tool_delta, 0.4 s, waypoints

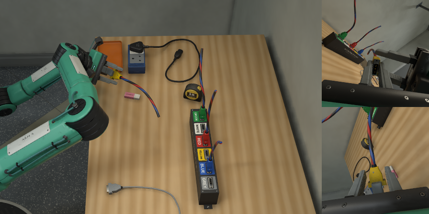R -131 1246 1248, 78 60 18, -38 69 -62, 42. L -146 1257 1269, 73 -21 -66, -58 -70 -42, 14. Camera 1429, 2 75 66, 100 -2 0

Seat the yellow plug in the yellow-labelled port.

R500500499500500500534 L500500500500500500486
